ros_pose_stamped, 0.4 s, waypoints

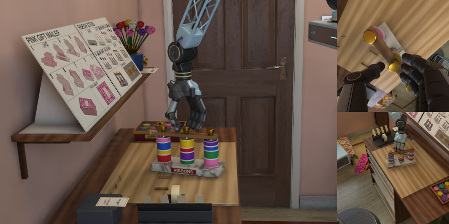R 679 24 192, 0 0 -100, -89 -46 0, 43, tips 0 -34 176, 30 31 178, 0 32 178, -30 32 178. Camera 799 1703 680, -3 -97 -25, -100 5 -4
pose: {position: {x: 0.6786, y: 0.0239, z: 0.1920}, orientation: {x: 0.854, y: -0.520, z: 0.000, w: 0.002}}
gripper: {position: 0.0426}
thumb: {thumb_x: 0.0000, thumb_y: -0.0338, thumb_z: 0.1759}
index: {index_x: 0.0303, index_y: 0.0314, index_z: 0.1776}
middle: {middle_x: 0.0000, middle_y: 0.0321, middle_z: 0.1784}
ring: {ring_x: -0.0303, ring_y: 0.0317, ring_z: 0.1781}

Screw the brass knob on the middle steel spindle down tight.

pose: {position: {x: 0.6766, y: 0.0254, z: 0.1920}, orientation: {x: 0.988, y: -0.154, z: 0.001, w: 0.002}}
gripper: {position: 0.0429}
thumb: {thumb_x: 0.0000, thumb_y: -0.0337, thumb_z: 0.1752}
index: {index_x: 0.0303, index_y: 0.0315, index_z: 0.1775}
middle: {middle_x: 0.0000, middle_y: 0.0326, middle_z: 0.1784}
ring: {ring_x: -0.0303, ring_y: 0.0316, ring_z: 0.1776}
